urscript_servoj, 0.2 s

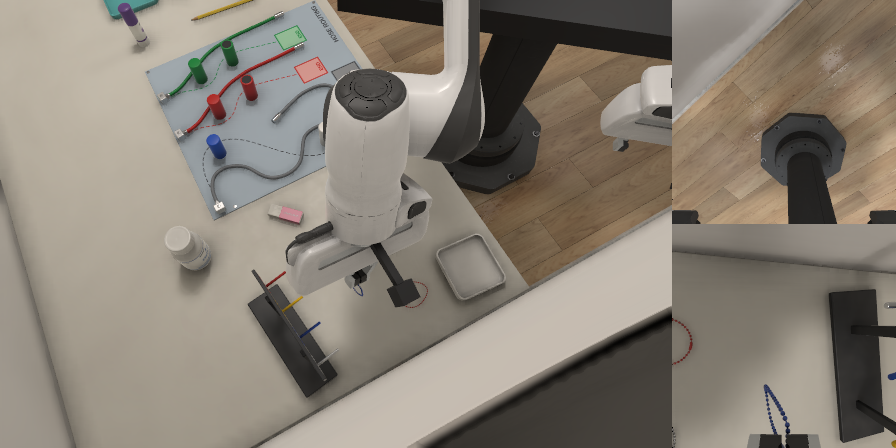R joints 1 46 3 84 -1 25 -41, 857 -305 134, 41 6 -91, 65 -72 25, 2. L joints 23 18 4 124 -2 39 29, 564 100 131, 0 0 -100, 0 -100 0, 80. Camera 1011 -285 743, -34 -10 -93, -22 98 -3
servoj([0.0217, 0.8067, 0.0551, 1.4631, -0.0138, 0.4420, -0.7138]) # right
rq_move(248) # right
servoj([0.3996, 0.3075, 0.0771, 2.1593, -0.0381, 0.6750, 0.5027]) # left
rq_move(0) # left

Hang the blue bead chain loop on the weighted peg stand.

servoj([-0.0098, 0.8940, 0.0682, 1.3298, -0.0060, 0.4253, -0.7422]) # right
rq_move(237) # right
servoj([0.3990, 0.3076, 0.0773, 2.1589, -0.0371, 0.6761, 0.5017]) # left
